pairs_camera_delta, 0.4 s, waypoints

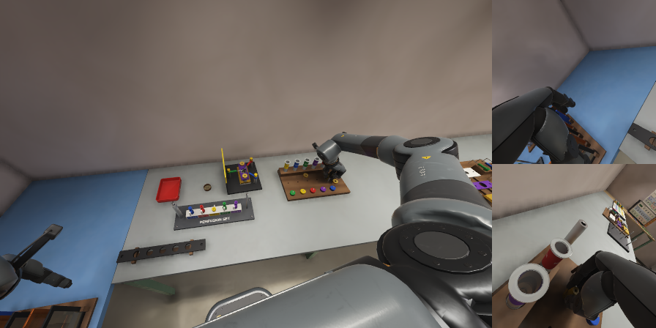R 424 62 861, -7 70 72, 98 -8 18, 5, tips 17 36 123, 25 59 125, 6 57 124, -13 40 65. L -467 259 385, -1 67 74, 97 18 -15, 96, tips 17 13 122, 29 -106 123, 6 -107 125, -18 -107 121. Base. Head -17 48. Camera 721, 0 -67 -74

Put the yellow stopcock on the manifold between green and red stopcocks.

R: position x=-10 y=-40 z=-44 rotation rx=-0.3 ry=+0.0 rz=+0.0 grip=-5 thumb thumb_x=+3 thumb_y=+29 thumb_z=-14 index index_x=-2 index_y=-22 index_z=-9 middle middle_x=+0 middle_y=-15 middle_z=-7 ring ring_x=+0 ring_y=+0 ring_z=-4 | L: position x=+0 y=+0 z=+0 rotation rx=+0.0 ry=+0.0 rz=-0.1 | base forward=+0 left=+0 turn_left=+0.0
